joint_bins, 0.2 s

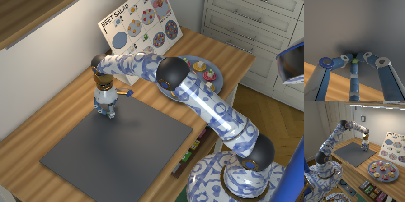R joints -8 49 -12 73 11 59 -95, 630 9 25, -1 0 -100, 0 100 0, 11, tips 0 -12 147, 12 7 146, -13 7 146. Torso joints 519. Base. Camera -30 672 1127, 38 -55 -75, -82 -57 0

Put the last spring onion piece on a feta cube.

129 123 128 128 127 133 127 0 128 129 128 127 128 128 129 128 128 128 128 128 128
